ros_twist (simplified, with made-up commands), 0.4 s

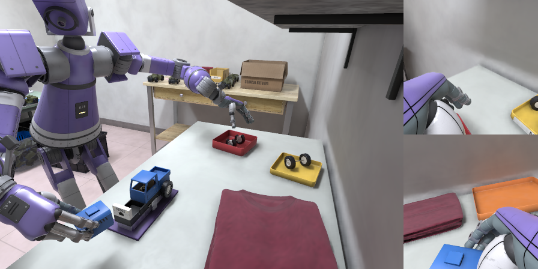R 556 -287 129, 7 68 -73, 99 -11 0, 46, tips 15 17 124, 24 78 125, 6 78 125, -10 44 56. L 554 432 137, 58 -14 -80, -26 -97 -2, 96, tips 15 12 123, 21 -102 125, 4 -106 125, -13 -107 122. Base. Camera 961 -444 475, -54 75 -39, 81 59 2

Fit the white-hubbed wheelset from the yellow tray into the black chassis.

right_twist: {linear: {x: 0.001, y: 0.001, z: 0.001}, angular: {x: 0.00, y: 0.00, z: 0.00}}
right_gripper: {position: 0.031}
right_thumb: {thumb_x: 0.000, thumb_y: 0.000, thumb_z: 0.000}
right_index: {index_x: 0.000, index_y: 0.000, index_z: 0.000}
right_middle: {middle_x: 0.000, middle_y: 0.000, middle_z: 0.000}
right_ring: {ring_x: 0.000, ring_y: 0.000, ring_z: 0.000}
left_twist: {linear: {x: 0.182, y: -0.077, z: 0.026}, angular: {x: 0.17, y: 0.40, z: -0.55}}
left_gripper: {position: 0.096}
left_thumb: {thumb_x: 0.000, thumb_y: 0.000, thumb_z: 0.000}
left_index: {index_x: 0.000, index_y: 0.000, index_z: 0.000}
left_middle: {middle_x: 0.000, middle_y: 0.000, middle_z: 0.000}
left_ring: {ring_x: 0.000, ring_y: 0.000, ring_z: 0.000}
cmd_vel: {linear: {x: 0.000, y: 0.000}, angular: {z: 0.000}}
